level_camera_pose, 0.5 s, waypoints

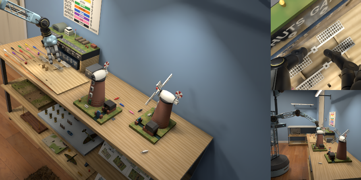R -436 1036 1734, 37 93 2, 17 -5 -98, 41, tips 0 -33 176, 30 124 157, 0 31 178, -30 125 157. Base. Camera 1106, 11 58 80, 98 -18 0
R391759683537593502517495402041t500500500i500500500m500500500r500500500 B500500500

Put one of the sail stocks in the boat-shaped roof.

R392767684538593502518495402041
